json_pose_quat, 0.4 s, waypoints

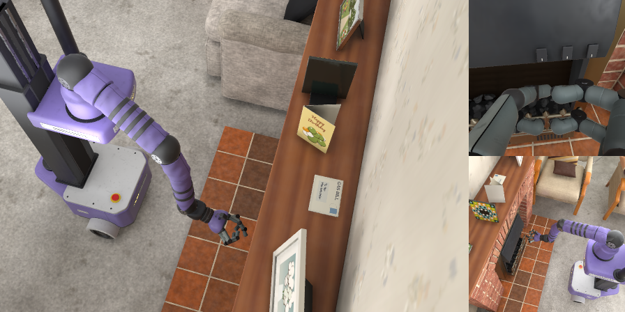R 674 -176 468, 92 -8 -37, -9 -100 0, 0, tips 0 -1 146, 18 12 109, -18 11 109, -18 -11 108. Camera 799 -803 2273, -12 46 -88, 96 27 1
{"arm": {"position": [0.674, -0.176, 0.468], "rotation": [0.025, 0.828, -0.038, 0.559], "gripper": 0.000, "thumb": [0.000, -0.001, 0.146], "index": [0.018, 0.012, 0.109], "middle": [-0.018, 0.011, 0.109], "ring": [-0.018, -0.011, 0.108]}}

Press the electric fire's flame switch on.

{"arm": {"position": [0.712, -0.175, 0.474], "index": [0.018, 0.012, 0.108], "middle": [-0.018, 0.012, 0.109], "ring": [-0.018, -0.011, 0.109]}}
